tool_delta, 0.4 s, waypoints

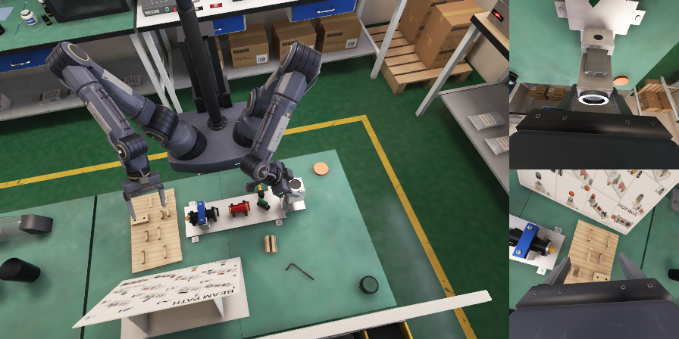R -408 874 359, 0 84 -55, -78 -34 -52, 90. L 81 907 445, 56 82 10, -18 0 98, 58. Base. Camera 1049, -5 87 49, 100 6 0

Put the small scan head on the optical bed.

R500500500 L516500522500500500490 B500500500
